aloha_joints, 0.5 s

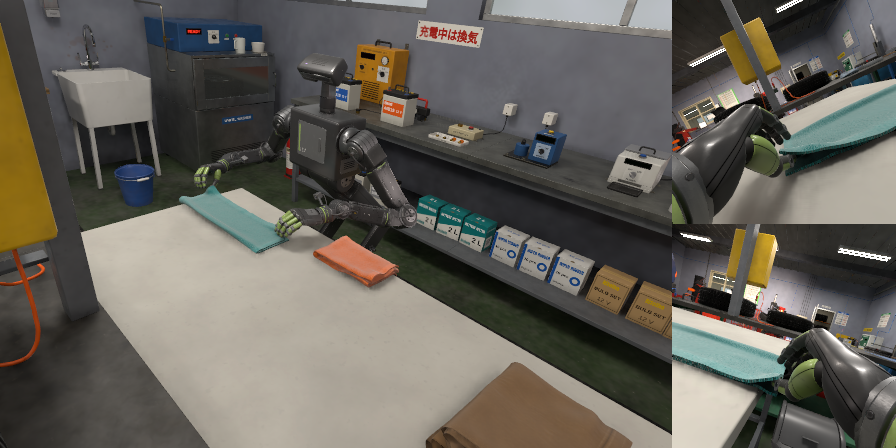R joints -23 41 9 126 69 -16 -5, 433 -249 832, 60 50 -63, 73 0 69, 22, tips 15 28 125, 21 65 125, 4 65 125, -12 65 122, -28 67 109. L joints -22 34 4 135 16 -26 31, 428 228 836, 67 -30 -68, -71 0 -70, 22, tips 15 -28 125, 21 -65 125, 4 -65 125, -12 -66 122, -27 -68 109. Torso joints 311. Base. Camera 1216 1194 1549, -65 -59 -47, -70 71 8
[-0.386, 0.596, 0.065, 2.361, 0.277, -0.455, 0.533, 0.23, 0.015, -0.028, 0.125, 0.021, -0.065, 0.125, 0.004, -0.065, 0.125, -0.012, -0.066, 0.122, -0.027, -0.068, 0.109, -0.407, 0.717, 0.164, 2.191, 1.196, -0.281, -0.083, 0.23, 0.015, 0.028, 0.125, 0.021, 0.065, 0.125, 0.004, 0.065, 0.125, -0.012, 0.065, 0.122, -0.028, 0.067, 0.109, 0.311, 0.000, 0.000, 0.000]

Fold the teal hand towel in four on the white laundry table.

[-0.471, 0.703, 0.180, 2.351, 0.370, -0.383, 0.568, 0.33, 0.015, -0.024, 0.124, 0.021, -0.070, 0.125, 0.004, -0.070, 0.125, -0.012, -0.071, 0.122, -0.027, -0.073, 0.109, -0.494, 0.839, 0.244, 2.155, 1.540, -0.210, -0.323, 0.33, 0.015, 0.023, 0.125, 0.021, 0.070, 0.126, 0.004, 0.070, 0.125, -0.012, 0.071, 0.122, -0.028, 0.073, 0.109, 0.310, 0.000, 0.000, 0.000]
